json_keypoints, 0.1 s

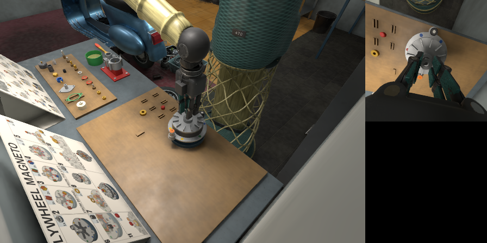R 638 -10 145, 0 0 -100, 33 94 0, 25. Base. Camera 1115 207 655, -60 -30 -74, -48 88 3
{"arm": {"points": [638.0, -10.6, 264.9, 630.8, -31.3, 144.8, 645.6, 10.8, 144.9]}, "base": [0.0, 0.0, 0.000]}

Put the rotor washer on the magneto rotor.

{"arm": {"points": [637.9, -9.9, 260.9, 631.4, -29.0, 140.8, 645.0, 9.7, 140.9]}}
